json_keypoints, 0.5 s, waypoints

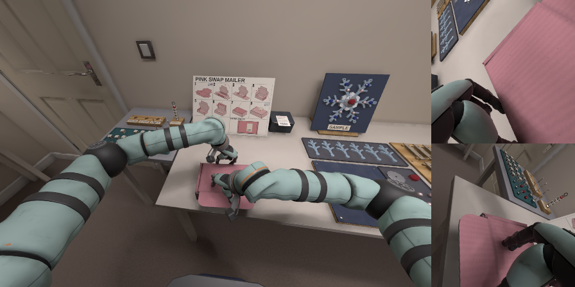R 404 18 81, -1 -2 -100, 68 73 -2, 81, tips 13 -10 103, 17 86 105, 3 89 105. L 543 18 65, 7 29 -95, -24 93 27, 28, tips 10 -11 105, 13 -67 106, 6 -37 54. Base. Camera 176 8 541, 71 8 -70, 10 -99 -2
{"right": {"points": [405.0, 19.5, 201.3, 369.3, -19.1, 82.2, 438.2, 54.2, 80.4], "thumb": [12.7, -10.2, 103.3], "index": [17.3, 85.6, 105.3], "middle": [3.3, 89.5, 105.4]}, "left": {"points": [534.1, -17.1, 179.2, 536.7, 40.6, 71.3, 548.5, -4.2, 58.4], "thumb": [9.9, -11.3, 104.6], "index": [12.7, -66.8, 105.8], "middle": [5.5, -37.4, 53.5]}, "base": [0.0, 0.0, 0.000]}

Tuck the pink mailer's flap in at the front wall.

{"right": {"points": [381.7, -8.7, 179.5, 371.2, -20.1, 50.3, 437.4, 50.4, 77.9], "thumb": [13.0, -10.5, 103.3], "index": [17.5, 89.0, 103.9], "middle": [3.4, 89.7, 105.3]}, "left": {"points": [533.5, -13.8, 174.0, 535.2, 46.4, 66.5, 548.7, -5.8, 52.0], "thumb": [13.0, -5.7, 104.3], "index": [12.7, -72.5, 105.9], "middle": [5.5, -36.9, 58.5]}, "base": [0.1, 0.7, 0.000]}
